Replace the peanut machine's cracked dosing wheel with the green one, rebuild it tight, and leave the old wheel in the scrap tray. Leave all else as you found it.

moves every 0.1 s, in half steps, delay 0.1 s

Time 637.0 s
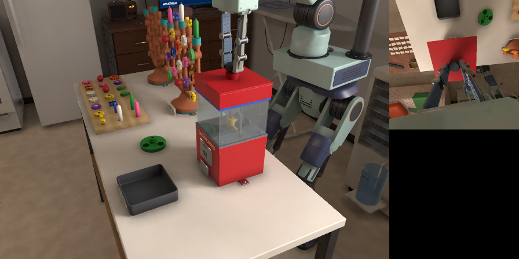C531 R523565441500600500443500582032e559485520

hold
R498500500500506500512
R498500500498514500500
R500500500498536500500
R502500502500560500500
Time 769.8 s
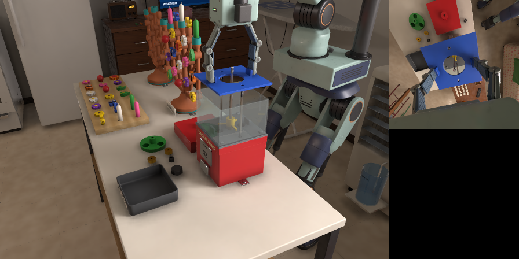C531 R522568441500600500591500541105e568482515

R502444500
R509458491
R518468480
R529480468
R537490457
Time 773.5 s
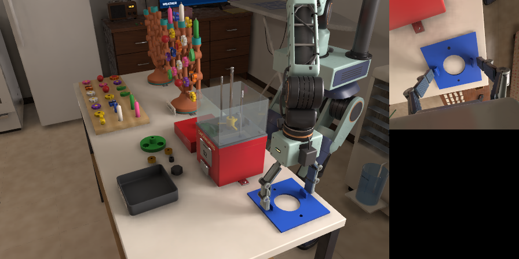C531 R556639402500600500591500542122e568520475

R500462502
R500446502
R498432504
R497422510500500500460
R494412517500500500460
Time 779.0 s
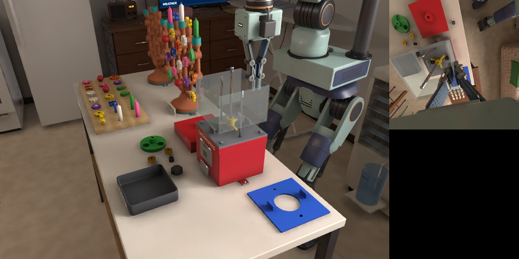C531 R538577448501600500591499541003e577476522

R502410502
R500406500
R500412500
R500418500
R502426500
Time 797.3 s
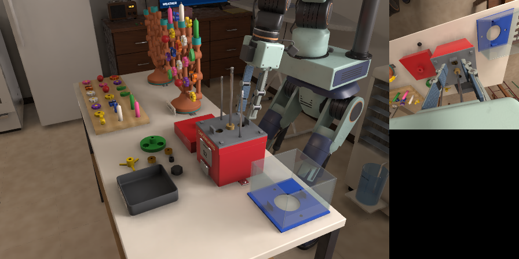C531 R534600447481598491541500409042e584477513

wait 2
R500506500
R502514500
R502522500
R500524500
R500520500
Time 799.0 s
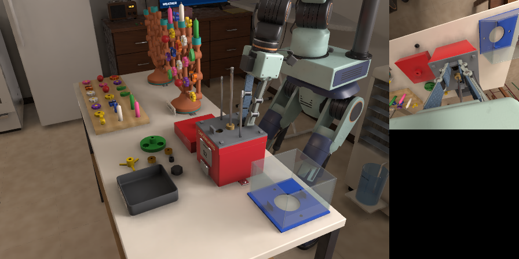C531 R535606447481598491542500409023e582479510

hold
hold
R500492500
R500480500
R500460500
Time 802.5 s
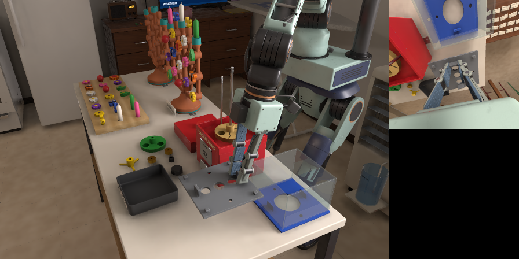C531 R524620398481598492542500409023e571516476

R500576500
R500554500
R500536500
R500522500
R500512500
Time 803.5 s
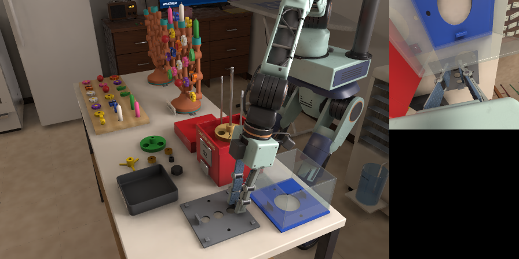C531 R524638398481598491542500409023e570524472

R500500500500500500500
R500498500
R500490500
R500480500
R500464500
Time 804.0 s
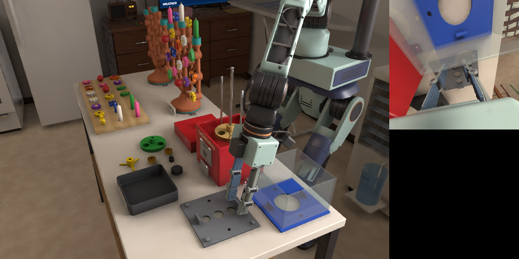C531 R524635398481598491541500409042e570523473

R500446500
R500418500
R500400502e501452526
R501390508
R502390514500502500496
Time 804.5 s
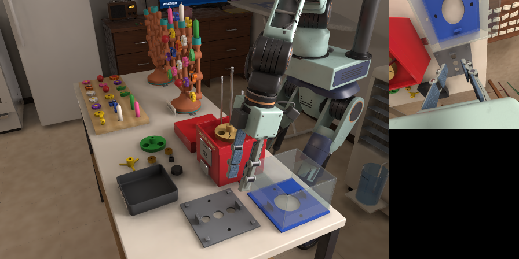C531 R524613398481598491542500409042e571511479

R505390522500500502500
R505392530498500504500
R507398540498500504500
R510398547499500506500
R511404557499500506500
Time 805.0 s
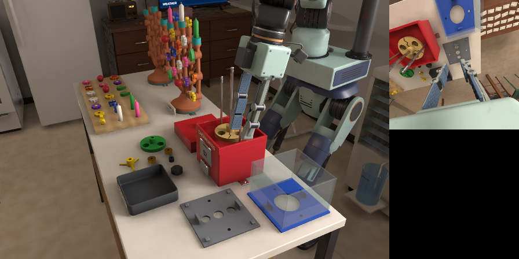C531 R526584407477597489542500409038e578492492

R512410565497500508500
R513420575497502508500
R516428583497502508500
R514446589497500510500
R515468591497500510500
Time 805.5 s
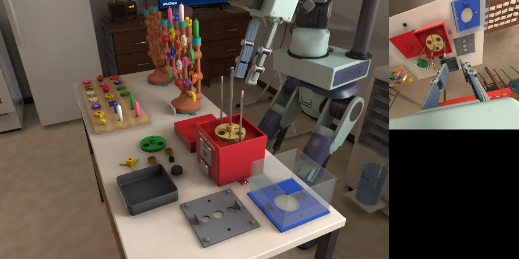C531 R530563428468594485541499409038e589475516

R516494583497500510500
R512520571497500508500
R508550553499502506500
R506574538
R504594516
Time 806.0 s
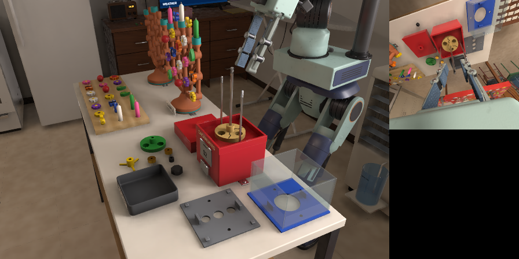C531 R533571446462591482541499409038e596470530

R500604504
R500600500
R500586500
R500564500
R500538498
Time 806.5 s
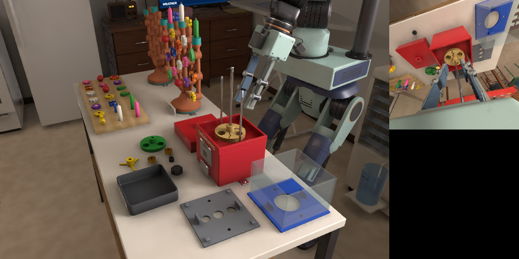C531 R533595446462591483541500409038e591474518

R500516500
hold
R500500500
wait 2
R494506497
R487516493
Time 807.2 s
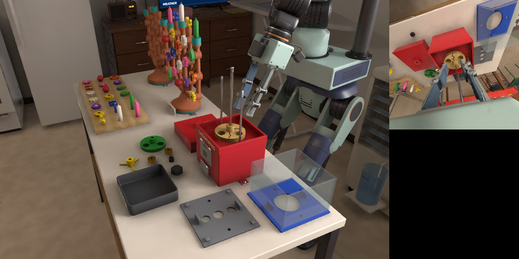C531 R533597446462591483541500409038e591475515

R477526489
R470532485500498502500
R468532486
R473528489
R481520492
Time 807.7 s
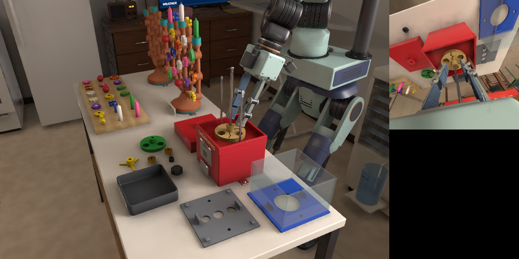C531 R526605443462591483542501409038e586480507

R487514493
R492506497
R496502500
hold
hold
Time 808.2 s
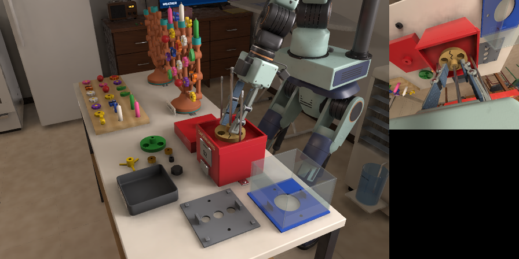C531 R523608442461591483542500409038e584481506

R500500500500500500472
hold
hold
hold
hold
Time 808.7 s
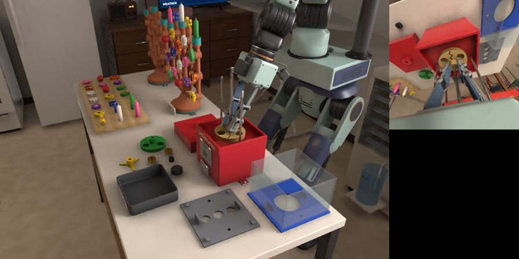C531 R523608442461591483542500409021e584481506

hold
hold
hold
R500492500
R500480500
R500464500
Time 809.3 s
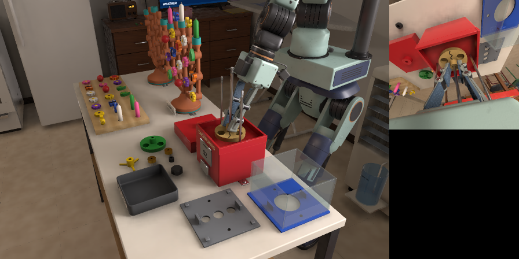C531 R523607442461591483542500409021e585480507

R502450498
R502438500
R500428502
R500420500
R500416500
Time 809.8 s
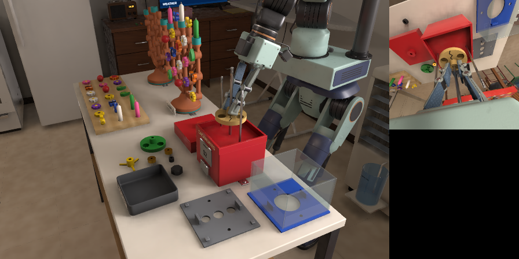C531 R523591442461591483542500409021e587475517

R500414500
R500412502
R500416500
R500420502
R500426502
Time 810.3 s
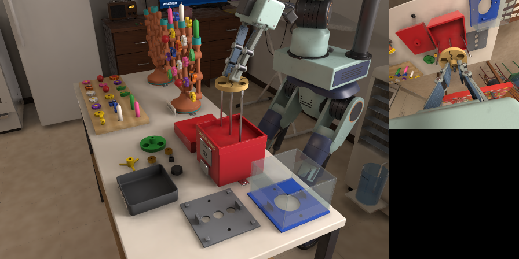C531 R523567442462591483542500409021e591471526

R500438500
R492452497
R481468490
R466488482
R453502475
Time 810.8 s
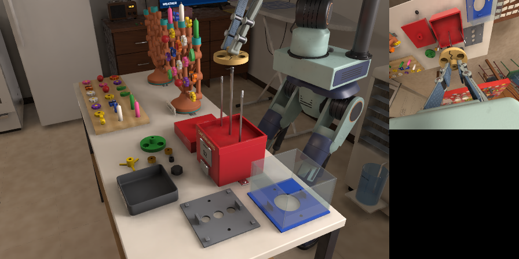C531 R521554440462591483542500409021e590472526

R442516470
R436530467
R434546465
R434560465
R434572465
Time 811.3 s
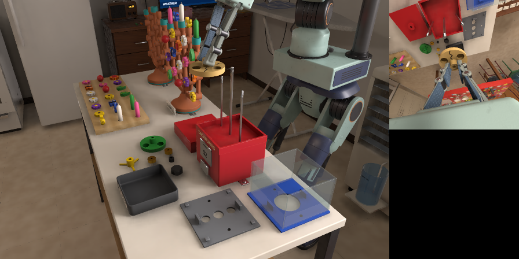C531 R504562432462591483541501409021e579479512

R434578465
R434582465
R436582467
R438586467
R440590469
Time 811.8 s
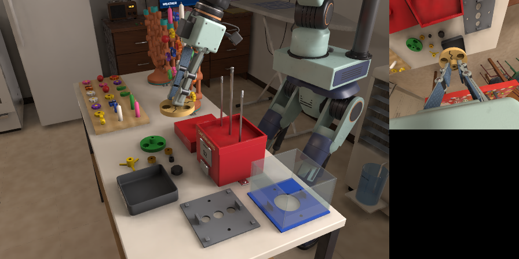C531 R486584423462591483541501409021e564494498

R446590470
R451588474
R457584477
R463580480
R474570483
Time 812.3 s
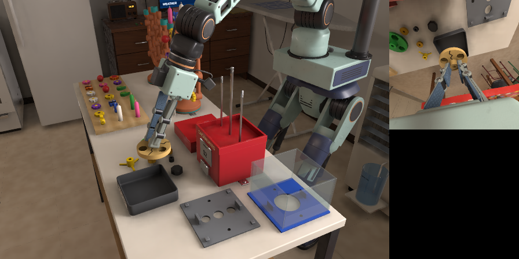C531 R472608416462591483541501409021e552514489

R478560486
R483546492
R489534495
R494518497
hold
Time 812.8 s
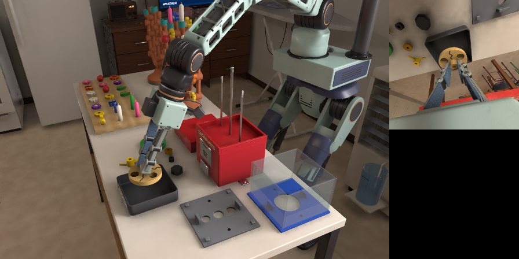C531 R467622413462591483542500409021e549524486

hold
hold
hold
R502508502
R502518502
R502532502
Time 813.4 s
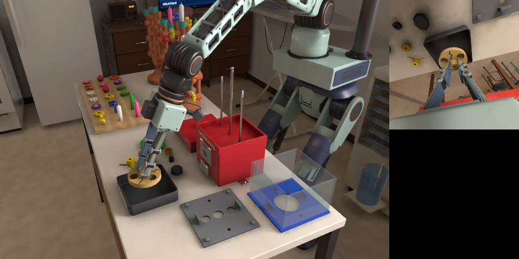C531 R467623414462591483542500409021e549525486

R502540502
R502540502
R500532500
R500522500
R500516500
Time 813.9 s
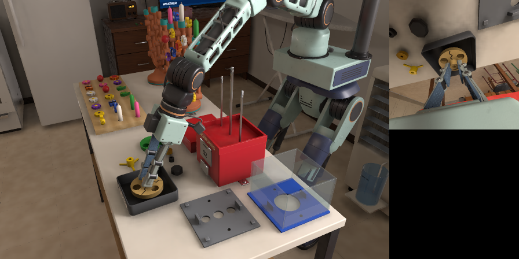C531 R468632414462591483542500409021e548530484

R500510500
R500508500
R500504500
R500502500
hold
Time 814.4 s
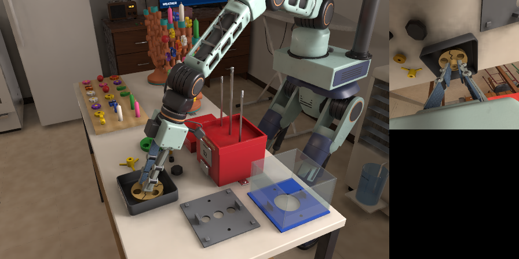C531 R468635414462591483542500409021e548531484

hold
hold
R500500500500500500517
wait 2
R500498500
R500490500
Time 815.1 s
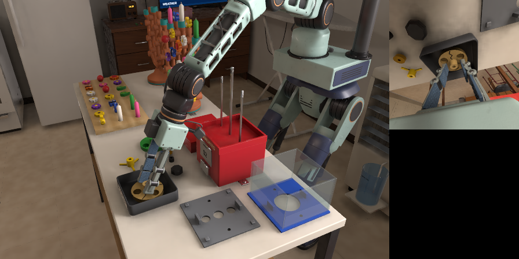C531 R468635414462591483542500409038e548531484

R500480500
R500468500
R500462502500502500500
R500468514500508500500
R498478530500518500500
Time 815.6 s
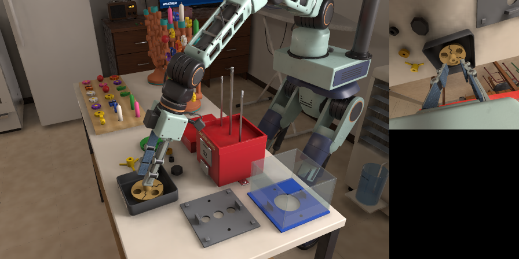C531 R468627415461591484539500408038e549525485

R496488551500530500500
R496496569500540500500
R496502585500548500500
R495504595500554498500
R494506601500558498500e512486501
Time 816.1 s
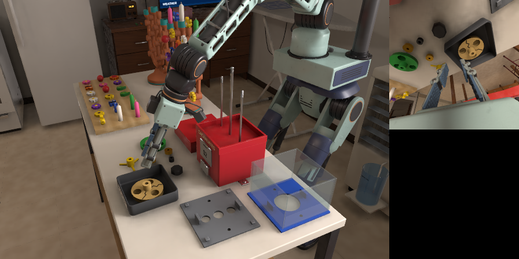C531 R466625435458591499501499400038e555518485

R494508601500558500500e508492499
R496510601502560500500e504498498
R495508597502558500500e498504498
R496510589502552498500e496506500
R497508577500544498500
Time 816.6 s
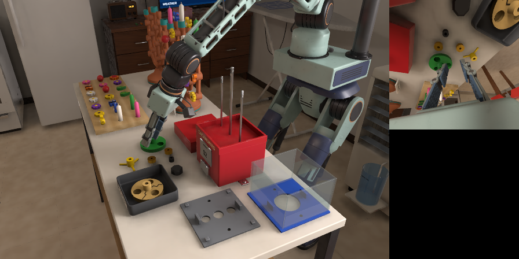C531 R465628462464591521449500414038e555517485

R497504557500534500500
R499504540502524500500
R498504520502512500500
R499502506
hold
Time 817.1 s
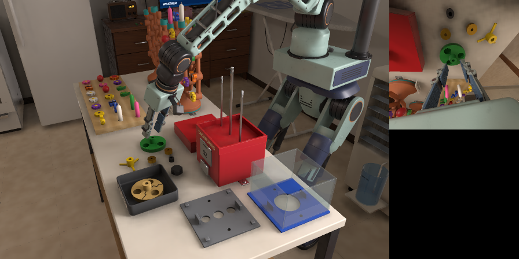C531 R465629471468591528434500425038e554518485

hold
hold
R500506498
R498514500
R498522500
R498524500
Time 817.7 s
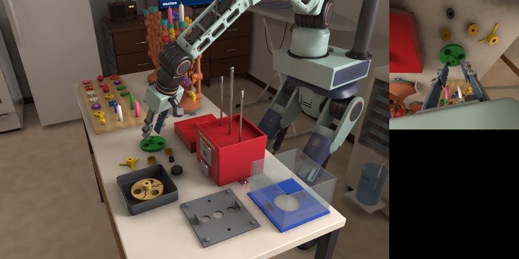C531 R465631471468591528434500425038e553520485

R500522500
R500516500
R500508500
hold
R500502500
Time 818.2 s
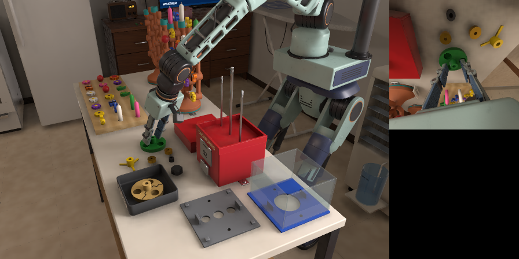C531 R465635471468591528434500425038e552522484

R500502500500500500472
hold
hold
hold
hold
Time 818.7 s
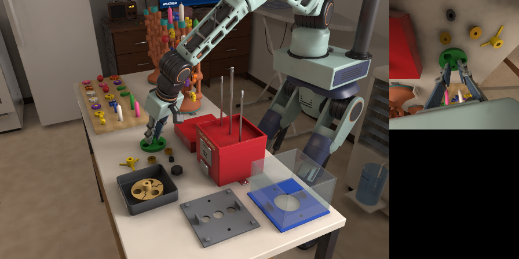C531 R465635471468591528434500425021e552522484

hold
hold
hold
R500490500
R500478500
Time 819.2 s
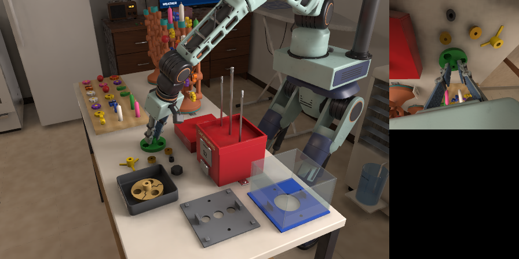C531 R465634471468591528434500425020e553522484

R500462500
R502444500
R509422495500496500500
R519402490500488500500
R535398486502482500500
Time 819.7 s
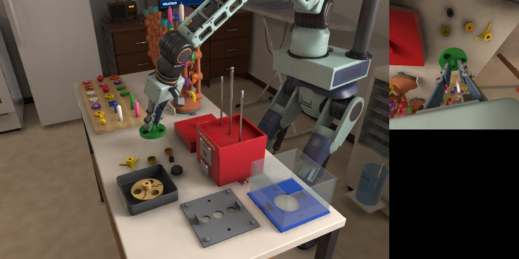C531 R467617470467591526438499422020e558510488

R546402481502476500500
R555408473502470500500
R563410469500466500500
R567414468500464498500
R567414468502464498500
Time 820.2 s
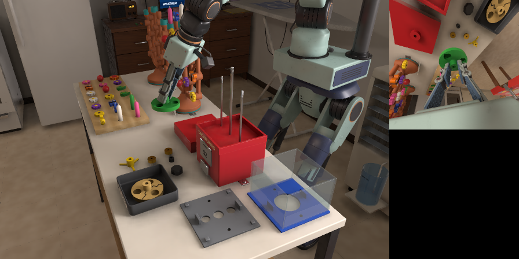C531 R482591463460591515463499407020e574489498

R567414468502464500500
R565416468502464500500
R565416468500464498500
R565414468500464498500
R565420468500464500500
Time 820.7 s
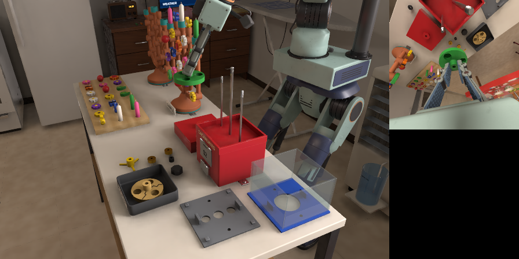C531 R500568454458591501497500400020e587476514

R567424468500464500500
R569440468502464500500
R565460468502464500500
R557482471500468500500
R550496476500472498500
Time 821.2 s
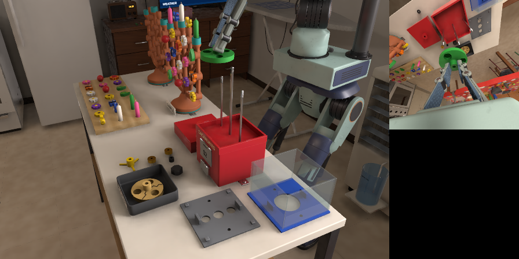C531 R517554445459590487530501405020e594471525

R538508481500480498500
R525514487500486500500
R511516493
R504514498
R500510500500500498500
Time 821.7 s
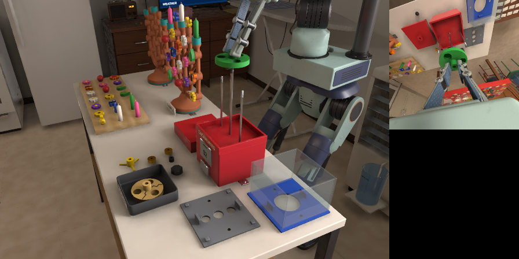C531 R523557442461591483541500409020e595471527

R500504500
hold
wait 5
R500500498
R500502496
R500506498
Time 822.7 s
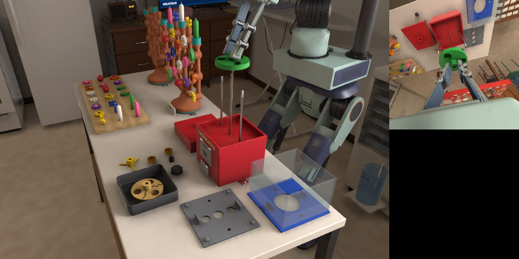C531 R523558442462591483541500409020e595471526

R500508500
R500510500
R500510500
R500510500
R500510502
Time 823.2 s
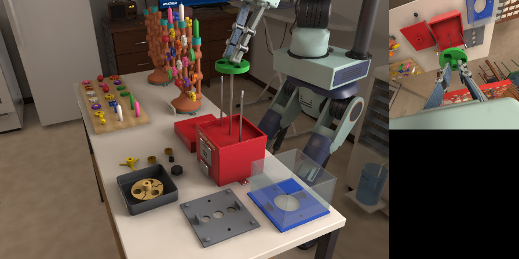C531 R523560441462591483541500409020e594471526

R500510500
R500510500
R500510500
R500510500
R502510500
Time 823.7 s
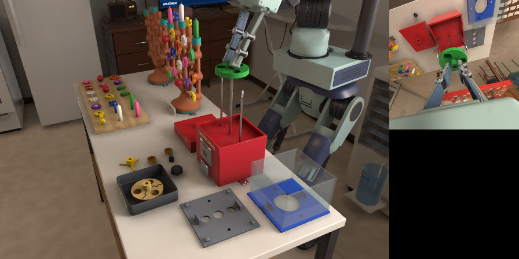C531 R523563442462591483541500409020e594471525

R502512500
R500512500
R500508500
hold
hold
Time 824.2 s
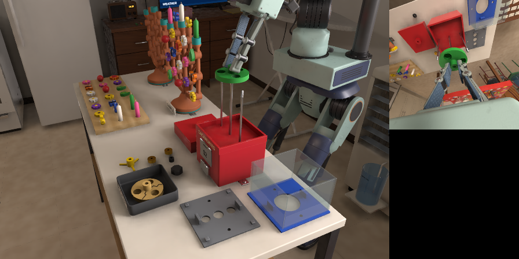C531 R523566442462591483541500409020e594471524

R500512500
R500526500
R498546500
R500558500
R500568498
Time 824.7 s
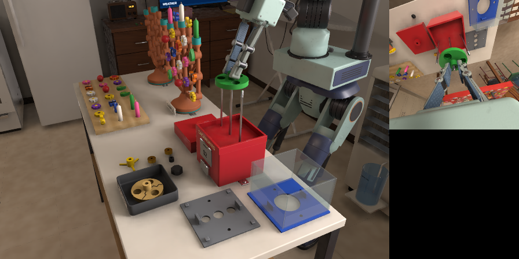C531 R523573442462591483541500409020e593473521

R500578500
R500580500
R500578500
R500570500
R500566498
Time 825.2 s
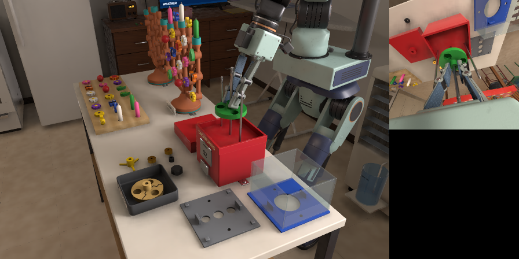C531 R523594442462591483541500409020e590477510

R500554498
R500542500
R500530498
R500522498500500500500
R500514498
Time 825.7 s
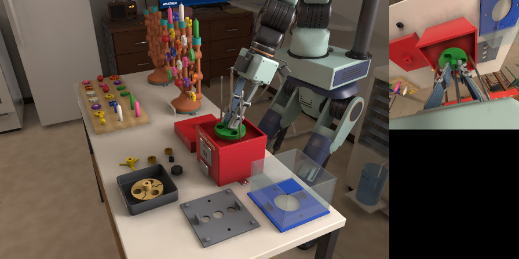C531 R523606442462591483541500409020e589481503

R500510498
hold
hold
hold
R500500498500500500517
hold
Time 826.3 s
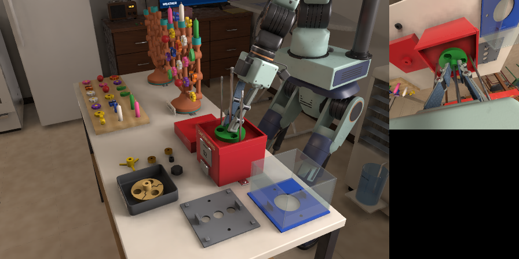C531 R524608442462591483541500409021e589481503

hold
R498498502
hold
hold
R502500500
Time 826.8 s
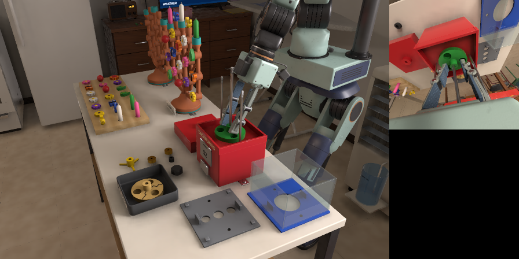C531 R523607442462591482541500409038e588481503

R506494503
R511488505
R519480508
R525474511
R530468515
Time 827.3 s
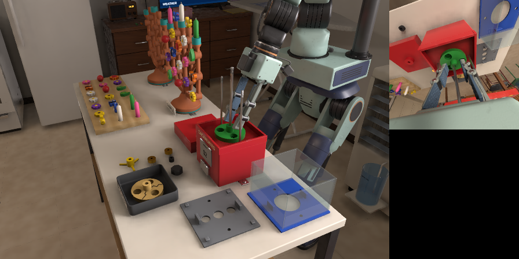C531 R527603443462591482541500409038e592479507

R530462517
R525450511
R517436508
R509428505
R502422502
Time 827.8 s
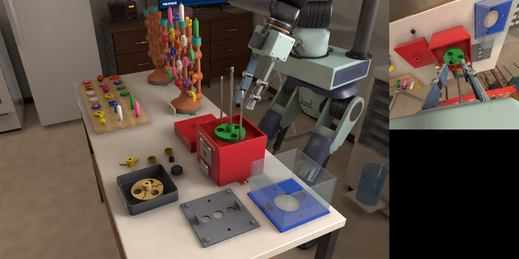C531 R533588446461591482541500409038e596473520

R500414500
R500416498502500500504
R499420488
R495428476502500498500
R493444460503500494500
